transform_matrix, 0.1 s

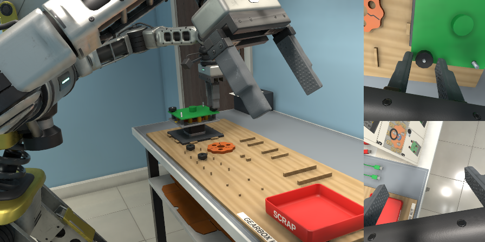R 470 -513 289, 37 -41 -83, -74 -67 0, 110. L 499 206 115, 0 0 -100, -20 98 0, 34. Base. Camera 328 -906 378, 6 96 -27, 99 -9 -8
right matrix: 0.558 -0.742 0.371 0.470 -0.617 -0.670 -0.412 -0.513 0.554 0.001 -0.832 0.289; gripper: 0.110
left matrix: -0.980 -0.200 -0.002 0.499 -0.200 0.980 0.000 0.206 0.002 0.001 -1.000 0.115; gripper: 0.034
base: 0.000 0.000 0.000

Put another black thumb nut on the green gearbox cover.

right matrix: 0.560 -0.741 0.371 0.470 -0.617 -0.672 -0.410 -0.514 0.552 0.001 -0.834 0.289
left matrix: -0.956 -0.294 -0.002 0.495 -0.294 0.956 0.000 0.194 0.002 0.000 -1.000 0.136
